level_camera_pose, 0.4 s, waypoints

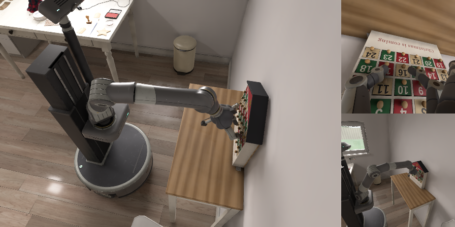R 303 879 542, 64 77 0, 1 0 100, 50, tips 0 -37 176, 30 124 157, 0 36 179, -30 120 161. Base. Camera 1050, 0 81 58, 100 1 0
R576720385564577500501500600050t500500500i500500500m500500500r500500500 B500500500

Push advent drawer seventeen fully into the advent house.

R569720387564577500500500600066t500488500i500499501m500511499r500504497
